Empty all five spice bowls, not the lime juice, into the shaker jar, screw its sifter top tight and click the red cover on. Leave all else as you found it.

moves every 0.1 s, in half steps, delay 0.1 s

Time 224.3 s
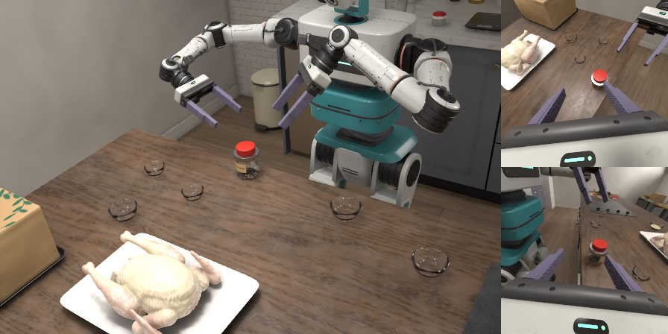C534 R463690609570541441435500424102e453658714 L501671565433574492488500599097e592651518

R499498504
hold
hold
hold
hold
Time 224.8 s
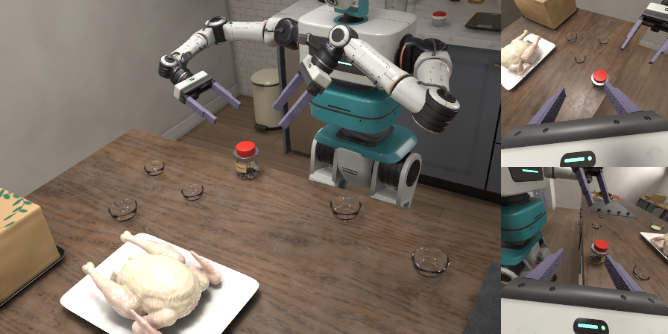C534 R463688611570540441436500423102e454656715 L501671565433574492488500599097e592650518

hold
hold
hold
hold
hold
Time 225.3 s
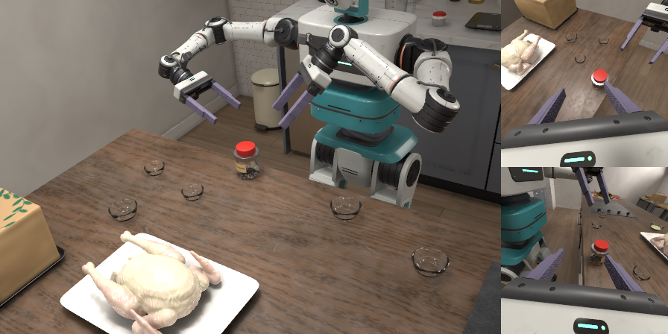C534 R463688611570540441436500423102e454656715 L501671565433574492488500599097e592650518

done
